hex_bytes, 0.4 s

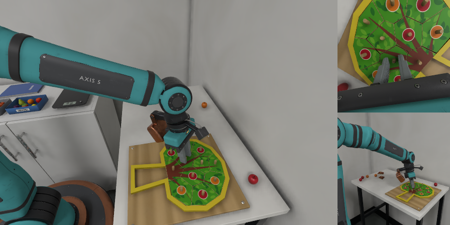R 38 448 351, 16 98 -11, -54 0 -84, 22. Base. Camera 483, -2 60 80, 100 4 0

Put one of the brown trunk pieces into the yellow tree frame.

65960D6D27F77A381CCD8800800800
